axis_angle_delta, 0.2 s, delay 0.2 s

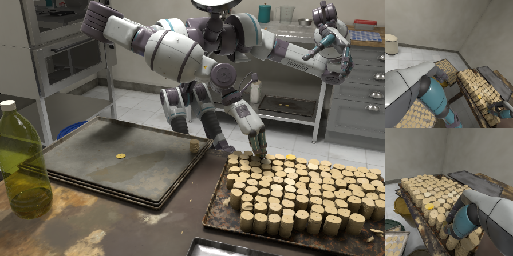R 830 -170 69, 7 32 -94, 98 -21 1, 0, tips 21 44 153, 24 71 155, 9 55 91. L 661 204 253, 28 -76 -58, -84 -48 23, 119, tips 21 13 152, 30 -130 154, 6 -130 154. Camera 1627 -749 633, -82 36 -45, 40 92 0

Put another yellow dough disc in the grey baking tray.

right position: 0.0 0.0 1.7; thumb: 0.0 0.1 0.0; index: 0.0 -0.1 0.0; middle: 0.0 0.0 -0.1
left position: 0.0 0.0 0.0
